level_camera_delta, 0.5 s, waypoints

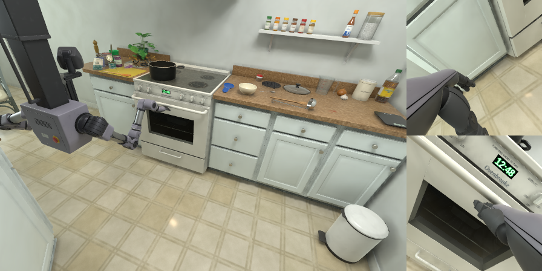R -318 775 1422, 6 98 18, 35 -19 92, 32, tips 55 104 75, 30 144 96, 5 158 96, -20 144 97, -44 122 86. L -1091 1035 1456, 0 100 0, -36 0 -93, 96, tips 15 12 123, 26 -105 124, 5 -106 125, -16 -106 122, -40 -102 103. Base. Camera 1472, 4 55 83, 100 -7 0

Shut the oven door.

R500501503500500500498i500499500m500496505r500500500l500500500 L499500499500500500500 B500500500
